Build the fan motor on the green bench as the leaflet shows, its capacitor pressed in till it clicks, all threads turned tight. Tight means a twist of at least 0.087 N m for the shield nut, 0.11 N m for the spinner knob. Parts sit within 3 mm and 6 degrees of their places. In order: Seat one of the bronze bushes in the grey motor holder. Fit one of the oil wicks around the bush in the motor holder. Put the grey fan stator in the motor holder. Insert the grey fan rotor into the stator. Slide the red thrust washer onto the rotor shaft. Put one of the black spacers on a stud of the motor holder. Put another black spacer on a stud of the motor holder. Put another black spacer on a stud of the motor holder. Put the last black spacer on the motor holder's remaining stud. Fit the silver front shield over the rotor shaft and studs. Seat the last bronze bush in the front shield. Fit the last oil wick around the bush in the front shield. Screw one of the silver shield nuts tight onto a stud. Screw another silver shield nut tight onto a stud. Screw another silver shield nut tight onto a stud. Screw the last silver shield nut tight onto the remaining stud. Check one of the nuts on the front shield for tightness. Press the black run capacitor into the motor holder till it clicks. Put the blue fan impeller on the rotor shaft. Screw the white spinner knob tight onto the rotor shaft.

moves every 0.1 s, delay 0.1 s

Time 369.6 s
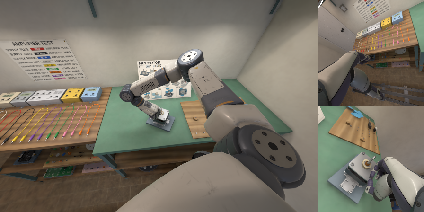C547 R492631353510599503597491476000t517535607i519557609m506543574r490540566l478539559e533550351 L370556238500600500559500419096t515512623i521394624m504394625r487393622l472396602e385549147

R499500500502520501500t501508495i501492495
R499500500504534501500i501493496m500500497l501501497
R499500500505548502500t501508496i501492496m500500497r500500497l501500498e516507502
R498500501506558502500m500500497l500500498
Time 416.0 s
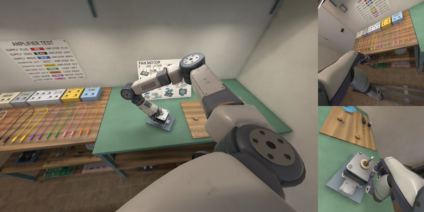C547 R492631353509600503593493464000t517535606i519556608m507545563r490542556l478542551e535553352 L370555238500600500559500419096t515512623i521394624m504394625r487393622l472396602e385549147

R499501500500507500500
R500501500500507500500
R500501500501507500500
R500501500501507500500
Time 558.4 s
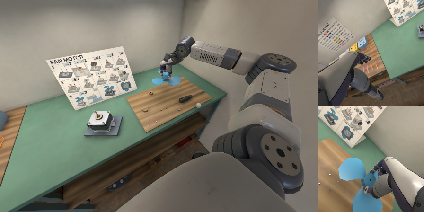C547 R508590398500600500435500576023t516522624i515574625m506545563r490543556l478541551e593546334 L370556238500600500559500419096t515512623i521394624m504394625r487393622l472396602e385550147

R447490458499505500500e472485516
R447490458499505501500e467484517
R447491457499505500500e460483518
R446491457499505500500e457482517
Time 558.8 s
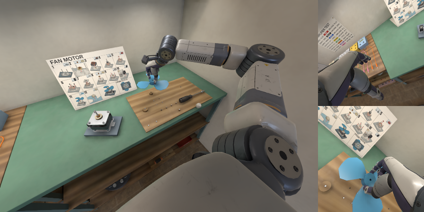C547 R488586382500600500440500580023t516522624i515574625m506545563r490543556l478541551e583540340 L370556238500600500559500419096t515512623i521394624m504394625r487393622l472396602e385550147

R447492457500505500500
R446492457500506500500
R446493457500506500500
R446494457500505500500e437481507
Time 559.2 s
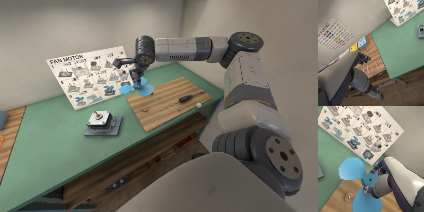C547 R468583366500600500445500584023t516522624i515574625m506545563r490543556l478541551e566534346 L370555238500600500559500419096t515512623i521394624m504394625r487393622l472396602e385550147

R447494458500505500500e436481502
R447494458500505500500e434483498
R447496457500505500500e432487493
R449498459500505500500t501514497i502485497e435490489
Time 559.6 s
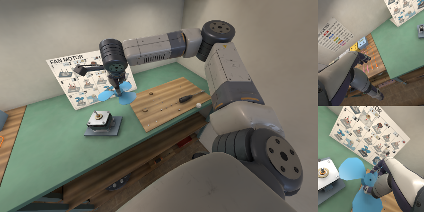C547 R448580350500600500452500588023t516522624i515574625m506545563r490543556l478541551e541527348 L370556238500600500559500419096t515512623i521394624m504394625r487393622l472396602e385550147

R452500461500504500500t501512497i502486497e439493486
R461503469500504500500t501514497i502485497e450497486
R471506477t501516496i502483496e462500488
R483508486500502501500t501515497i502485497
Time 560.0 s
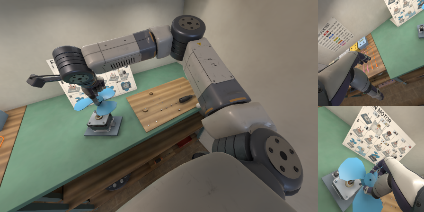C547 R430581335500600500457500590023t516521624i515574625m506545563r490543556l478541551e518524343 L370556238500600500559500419096t515512623i521394624m504394625r487393622l472396602e385550147

R491509493t501510498i501491498
R497508497t500507499i500494499
R499506499
Ri500493499m500500501
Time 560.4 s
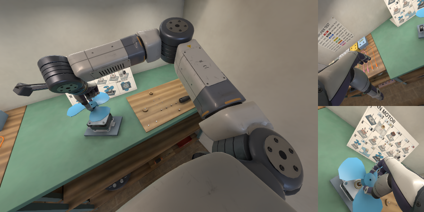C547 R425584332500600500458500591024t516521624i515574625m506545563r490543556l478541551e512526342 L370556238500600500559500419096t515512623i521394624m504394625r487393622l472396602e385550147

R500501500
hold
hold
R499503499498500497500
R499505498497500495500
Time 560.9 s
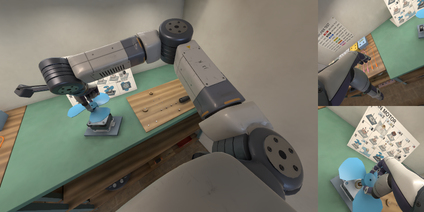C547 R424585332499600500458500591024t515521624i515574625m506545564r490543556l478541551e512526342 L370556238500600500559500419096t515512623i521394624m504394625r487393622l472396602e385550147

R499506498497501495500
R499505499
R500504500
R500504500
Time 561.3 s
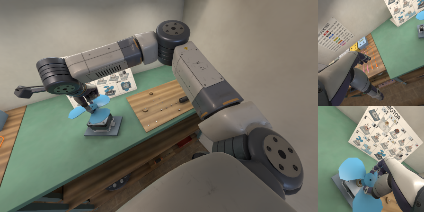C547 R424586331505600497459505591024t515521624i515574625m506545564r490543556l478541551e510527341 L370556238500600500559500419096t515512623i521394624m504394625r487393622l472396602e385550147

R501505500
R500507500
R500506500
R500504500
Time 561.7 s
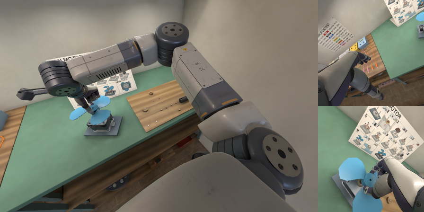C547 R424588331505600497459505591024t515521624i515574625m506545564r490543556l478541551e509528341 L370556238500600500559500419096t515512623i521394624m504394625r487393622l472396602e385550147

hold
R500501500
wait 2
R500500500
hold
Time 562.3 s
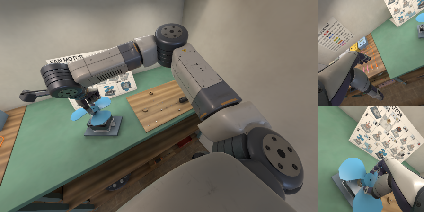C547 R424590331505600497459505591024t515521624i515574625m506545564r490543556l478541551e509529342 L370556238500600500559500419096t515512623i521394624m504394625r487393622l472396602e385550147

R500501500
hold
R500504500
R500507500
R500510500
